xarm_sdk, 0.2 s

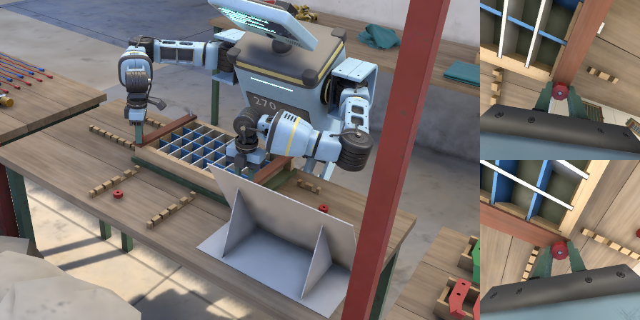R 484 -325 79, 0 0 -100, 79 62 0, 29. L 485 120 80, 0 1 -100, -16 99 1, 29. Base. Camera 1617 846 960, -72 -47 -51, -58 82 5
right.set_servo_cartesian([483.8, -324.5, 79.4, -179.9, -0.2, 128.1])
right.set_gripper_position(221)
left.set_servo_cartesian([484.6, 119.9, 79.6, 179.5, -0.1, -171.1])
left.set_gripper_position(222)
base.move(0.0, 0.0, 0.0)

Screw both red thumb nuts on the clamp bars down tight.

right.set_servo_cartesian([483.5, -323.5, 79.6, -179.9, -0.2, 102.6])
right.set_gripper_position(0)
left.set_servo_cartesian([486.0, 119.6, 79.6, 179.8, -0.5, -197.1])
left.set_gripper_position(0)
base.move(0.1, 0.0, 0.0)
